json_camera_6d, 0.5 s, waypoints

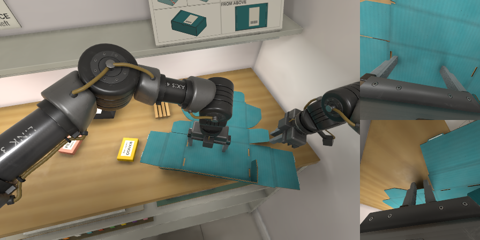R 337 62 671, -22 38 90, -34 83 -44, 19. L 99 93 682, 4 54 84, 98 16 -15, 110. Base. Camera 1471, -2 -62 -79
{"right": {"position": [0.337, 0.062, 0.671], "rotation": [0.912, 0.407, 0.052, -0.345, 0.830, -0.439], "gripper": 0.019}, "left": {"position": [0.099, 0.093, 0.682], "rotation": [0.216, -0.828, 0.518, 0.976, 0.161, -0.150], "gripper": 0.110}, "base": [0.000, 0.000, 0.000]}

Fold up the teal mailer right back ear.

{"right": {"position": [0.269, 0.036, 0.661], "rotation": [0.960, 0.236, -0.151, -0.279, 0.848, -0.450], "gripper": 0.019}, "left": {"position": [0.099, 0.098, 0.692], "rotation": [0.217, -0.831, 0.512, 0.975, 0.161, -0.153], "gripper": 0.110}, "base": [0.000, 0.000, 0.000]}
